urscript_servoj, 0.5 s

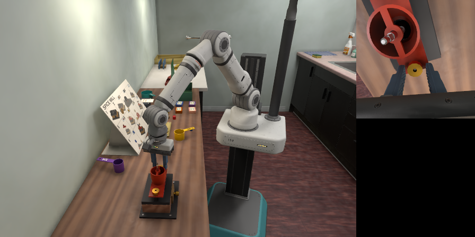R joints 28 36 96 0 48 148, 562 -264 114, 0 0 -100, 8 -100 0, 34. Torso joints 545. Base. Camera 1231 90 704, -83 -33 -45, -36 93 -2
servoj([0.4841, 0.6316, 1.6682, 0.0008, 0.8459, 2.5747])
rq_move(175)
set_torso([0.545])
set_base([0.000, 0.000, 0.0000])

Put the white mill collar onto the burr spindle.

servoj([0.5407, 0.5300, 1.7607, 0.0253, 0.8254, 2.5019])
set_base([0.000, 0.000, -0.0002])
